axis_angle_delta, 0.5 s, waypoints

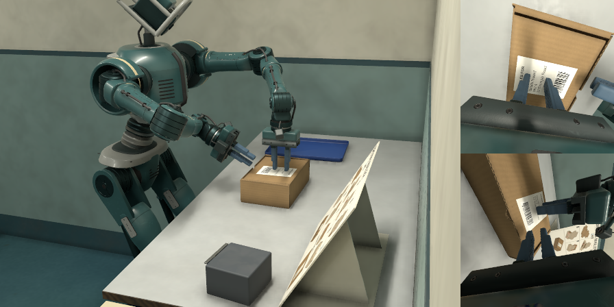R 434 -63 117, 88 7 -47, 47 4 88, 14. L 526 -29 96, 0 -1 -100, -100 -9 0, 28. Base. Camera 1124 -1504 699, -44 83 -33, 89 46 -3

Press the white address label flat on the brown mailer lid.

right position: 2.1 -8.5 3.1; rotation: -0.08 1.00 0.01 19.4; gripper: 4.0
left position: -4.1 -0.4 -0.6; rotation: -0.37 -0.90 -0.21 0.2
base: 0.0 0.0 0.0
